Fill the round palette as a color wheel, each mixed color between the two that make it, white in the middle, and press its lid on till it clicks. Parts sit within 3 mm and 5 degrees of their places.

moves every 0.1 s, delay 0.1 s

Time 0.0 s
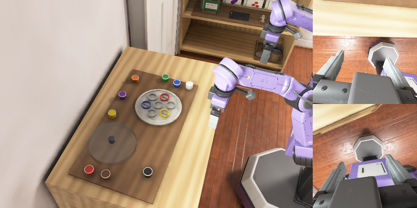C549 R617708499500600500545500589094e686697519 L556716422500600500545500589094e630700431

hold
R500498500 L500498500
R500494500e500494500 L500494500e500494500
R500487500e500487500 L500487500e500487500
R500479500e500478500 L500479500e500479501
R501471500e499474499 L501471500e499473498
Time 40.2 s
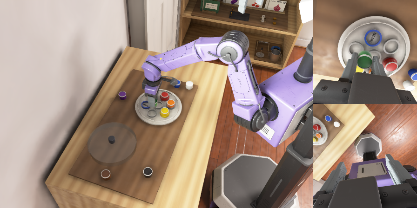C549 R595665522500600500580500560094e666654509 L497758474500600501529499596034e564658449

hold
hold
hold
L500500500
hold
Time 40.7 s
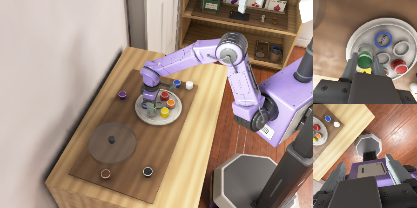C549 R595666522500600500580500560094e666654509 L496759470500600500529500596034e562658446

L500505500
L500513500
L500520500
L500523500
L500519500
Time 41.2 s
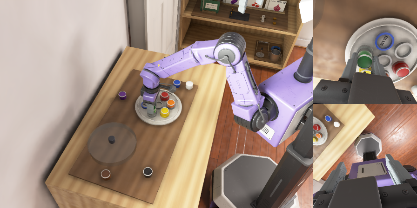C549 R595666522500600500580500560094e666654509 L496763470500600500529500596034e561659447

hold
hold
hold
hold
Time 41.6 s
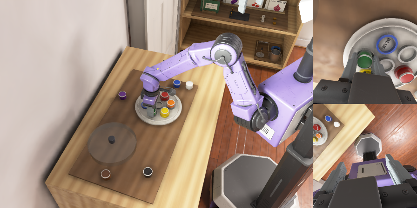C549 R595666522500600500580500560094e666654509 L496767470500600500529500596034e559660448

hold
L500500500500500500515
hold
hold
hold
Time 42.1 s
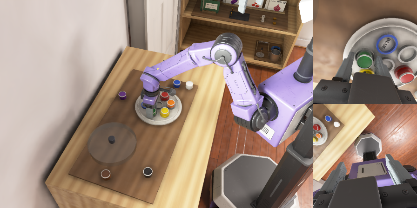C549 R595666522500600500580500560094e666654509 L496767470500600500529500596049e559660448

L500498500
L500488500
L502478502e513494500
L509472513
L518474527
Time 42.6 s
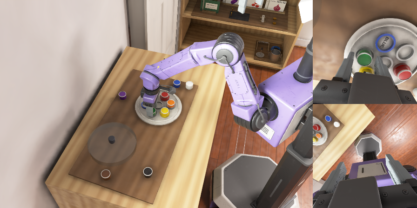C549 R595666522500600500580500560094e666654509 L496763470500600500529500596049e560659448

L527481543
L533490553
L537496559
L539499561
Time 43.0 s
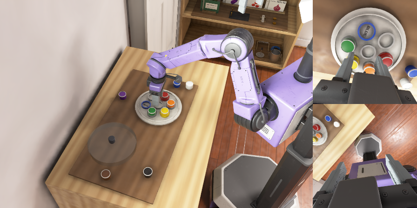C549 R595666522500600500580500560094e666654509 L504758482500600500529500596049e568658451

L540500562
L540501562
L540503562
L538505559
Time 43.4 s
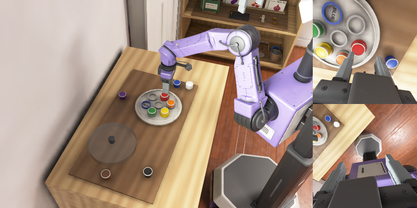C549 R595666522500600500580500560094e666654509 L516757501500600500529501596049e575659459

L533511550
L525515538e501509515
L515513523e496506508
Le494502502
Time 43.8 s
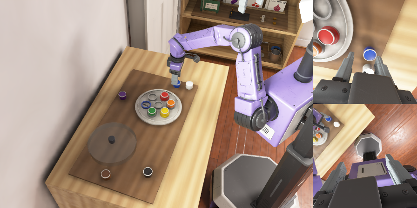C549 R595666522500600500580500560094e666654509 L526761515500600499529501596049e579662467

L502503504
L501501501
hold
hold
L500508501
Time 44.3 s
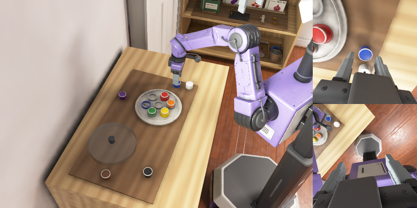C549 R595666522500600500580500560094e666654509 L527762517500600500529500596049e577663467

L500516502
L500523502
L500523502
L500517500
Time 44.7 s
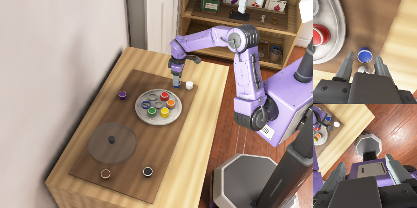C549 R595665522500600500580500560094e666654509 L527766518500600500529500596049e576664469

hold
hold
hold
hold
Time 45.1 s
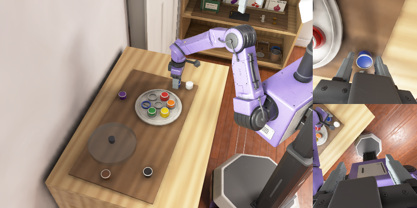C549 R595665522500600500580500560094e666654509 L527770518500600500529500596049e575665470

L500500500500500500482
hold
hold
hold
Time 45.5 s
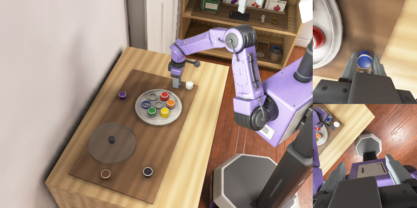C549 R595666522500600500580500560094e666654509 L527770518500600500529500596035e575665470

L500497500
L500486500500500500495
L499473499
L492465493
L483464484
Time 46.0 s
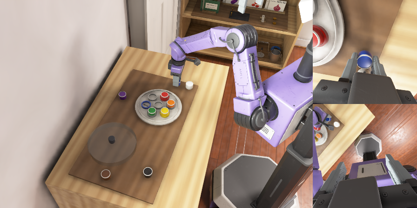C549 R595666522500600500580500560094e666654509 L527766518500600500529500596034e576664469

L471472472
L461482462
L455491456
L452497453
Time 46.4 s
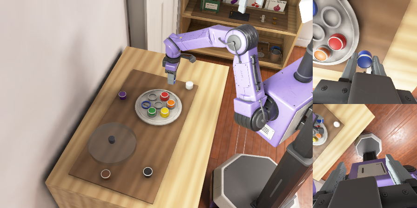C549 R595666522500600500580500560094e666654509 L518757510500600500529500596034e574661463

L451499452
L451500452
L451502453
L453503454
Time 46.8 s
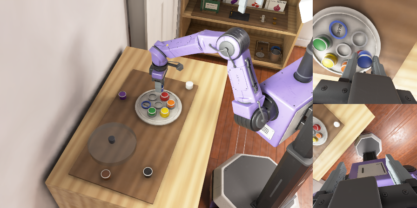C549 R595666522500600500580500560094e666654509 L503757496501600500529499596034e566660456

L459506461
L468508469
L480507480
hold
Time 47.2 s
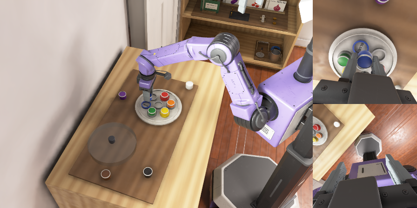C549 R595665522500600500580500560094e666654509 L491759484501600500529500596034e557662451

hold
hold
hold
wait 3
L501500501
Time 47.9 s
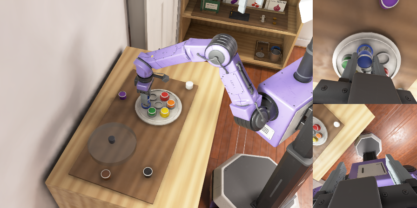C549 R595666522500600500580500560094e666654509 L489759482500600500529500596034e555663451

hold
hold
L500509501
L500517501
L500523500
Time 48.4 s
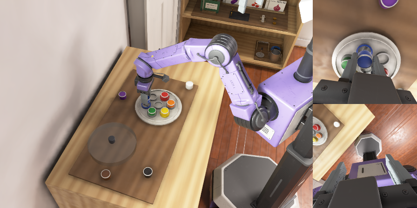C549 R595666522500600500580500560094e666654509 L489760483500600500529500596034e555663451

L500522500
L500515500
hold
hold
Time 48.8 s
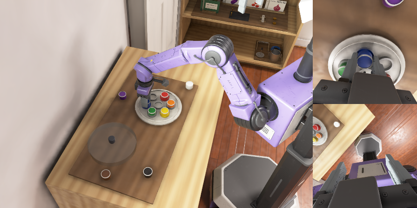C549 R595666522500600500580500560094e666654509 L489766482500600500529500596034e553665452

hold
hold
L501500500500500500515
hold
hold
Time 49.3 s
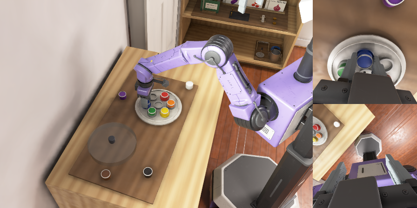C549 R595666522500600500580500560094e666654509 L489767482500600500529500596049e552665453

hold
L500498500
L500488500
L498477501
L487472507
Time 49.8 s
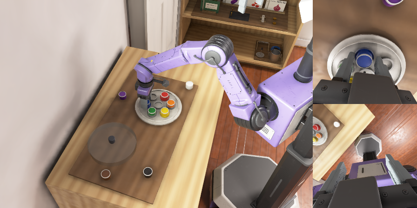C549 R595666522500600500580500560094e666654509 L489766483500600500529500596049e553665453

L473474514
L457482523
L446491528
L440499531
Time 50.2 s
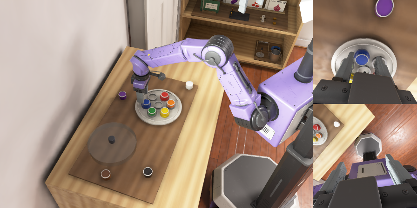C549 R595665522500600500580500560094e666654509 L483758486500600500529500596049e551666453

L441505531
L451511526
L463516519
L477514511
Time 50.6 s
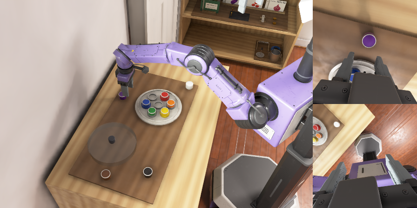C549 R595666522500600500580500560094e666654509 L466758495501600499529500596049e538682459

hold
hold
hold
hold
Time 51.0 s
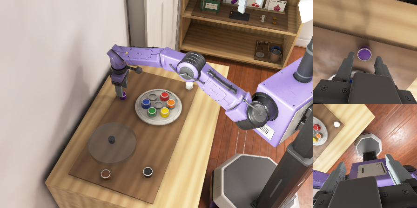C549 R595666522500600500580500560094e666654509 L460762498500600500529500596049e533690461

hold
hold
hold
L500508500
L501517500
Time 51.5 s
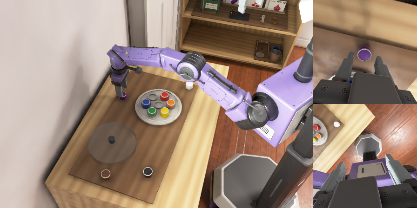C549 R595666522500600500580500560094e666654509 L460762498500600500529500596049e533690461

L501523499
L500524500
L500516500
hold
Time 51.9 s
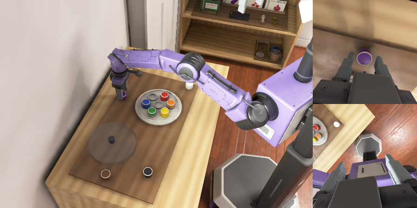C549 R595666522500600500580500560094e666654509 L460768498500600500529500596049e533692461

hold
L500501500
hold
hold
L500500500500500500482
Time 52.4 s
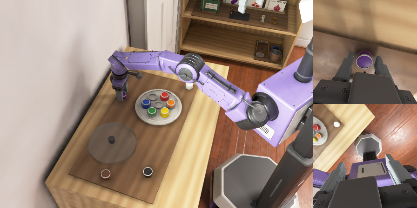C549 R595666522500600500580500560094e666654509 L460770498500600500529500596049e533692461

hold
hold
hold
L500497500500500500495
L500486500
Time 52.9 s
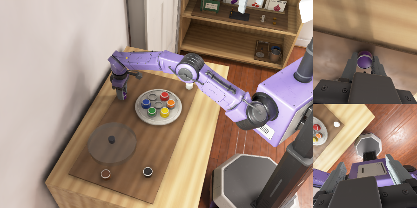C549 R595666522500600500580500560094e666654509 L460770498500600500529500596034e533693461

L503473500
L514464499
L530462498
L548470497e539447495
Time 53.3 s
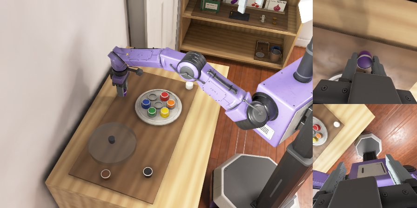C549 R595666522500600500580500560094e666654509 L462763498500600500529500596034e534689461

L563481495e549444495
L573492493
L575499492
L567504493
